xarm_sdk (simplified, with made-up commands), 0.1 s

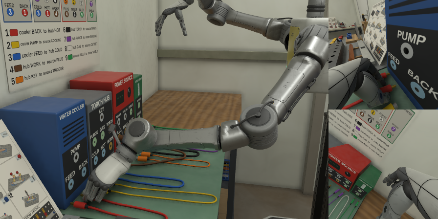R 635 -32 452, 0 0 -100, 100 0 0, 104, tips 9 -10 133, 25 112 135, 7 113 135, -11 113 131. L 731 645 16, 48 -10 -87, -17 -99 3, 10, tips 16 -32 134, 16 -70 135, 7 -47 81, -11 -43 72. Base. Camera 339 1410 507, 21 -94 -27, -97 -22 0
right.set_servo_cartesian([634.7, -31.6, 452.1, -179.9, 0.1, 90.0])
right.set_gripper_position(850)
right.move_thumb(8.8, -10.0, 133.1)
right.move_index(24.9, 112.2, 134.9)
right.move_middle(6.5, 112.7, 135.3)
right.move_ring(-11.4, 113.1, 131.4)
left.set_servo_cartesian([731.3, 645.4, 16.2, 178.3, -29.4, -8.7])
left.set_gripper_position(80)
left.move_thumb(15.5, -32.4, 134.4)
left.move_index(16.5, -69.8, 135.3)
left.move_middle(7.2, -47.0, 80.6)
left.move_ring(-10.7, -43.4, 71.6)
base.move(0.0, 0.0, 0.0)

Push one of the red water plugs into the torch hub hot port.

right.set_servo_cartesian([635.1, -31.5, 451.7, -179.8, 0.2, 90.0])
left.set_servo_cartesian([731.3, 645.8, 14.8, 178.4, -29.4, -8.7])
left.set_gripper_position(84)
left.move_thumb(15.5, -33.4, 134.4)
left.move_index(16.2, -70.8, 135.5)
left.move_middle(7.1, -46.9, 80.6)
base.move(0.1, -0.1, 0.0)
